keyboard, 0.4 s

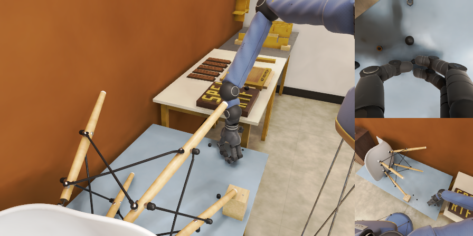R 247 885 1082, 0 100 -1, 53 -1 -85, 2, tips 0 -14 159, 15 11 161, -15 9 160. Base. Camera 889, 0 51 86, 100 0 0

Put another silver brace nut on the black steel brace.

> r11 x2 thumb 0 1 -1 index 0 -2 -1 middle 0 -2 -1
